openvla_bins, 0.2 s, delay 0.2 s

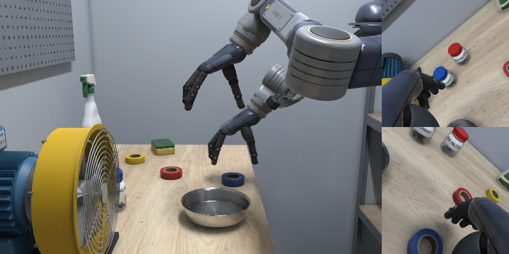R 116 87 1065, 2 97 23, -100 0 6, 92, tips 15 -6 124, 21 101 126, 4 101 125, -12 101 122, -28 100 104. L 54 -53 907, 1 97 23, 100 0 -6, 96, tips 15 12 123, 21 -106 124, 4 -106 125, -13 -107 122, -28 -104 102. Camera 396, -1 -97 -23

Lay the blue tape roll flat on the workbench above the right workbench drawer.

128 130 128 128 128 128 244 128 128 128 128 128 128 128 128 128 128 128 128 128 128 128 128 128 128 128 128 128 255 128 128 128 128 128 128 128 128 128 128 128 128 128 128 128
